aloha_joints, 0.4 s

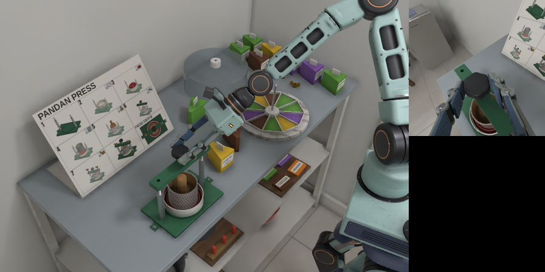R joints 56 43 73 126 -13 0 139, 556 184 1082, 52 61 -60, 76 -65 1, 48. Torso joints 408. Base. Camera 125 907 1941, 32 -65 -69, -89 -45 0
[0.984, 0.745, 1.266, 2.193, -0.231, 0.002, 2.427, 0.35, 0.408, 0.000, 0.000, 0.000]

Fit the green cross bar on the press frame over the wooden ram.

[0.955, 0.769, 1.227, 2.205, -0.238, -0.040, 2.408, 0.29, 0.408, 0.000, 0.000, 0.000]
